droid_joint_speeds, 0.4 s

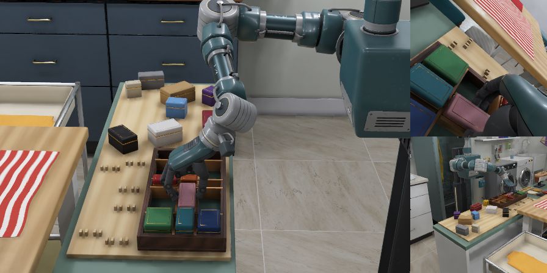R joints 96 4 -108 106 56 -83 108, 468 143 866, -1 -4 -100, 100 1 -1, 38, tips 15 19 125, 24 71 125, 6 72 125, -10 43 56, -22 42 51. Torso joints 631. Base. Camera 411 1326 1647, 1 -88 -47, -100 -2 1

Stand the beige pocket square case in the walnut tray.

[0.22, 0.30, 0.12, 0.26, 0.22, -0.12, -0.01, 0.26, 0.000, -0.035, 0.000, 0.000, 0.044, 0.000, 0.000, 0.044, 0.000, 0.000, -0.006, 0.016, 0.000, -0.006, 0.009, -0.004, 0.000, 0.000, 0.000]
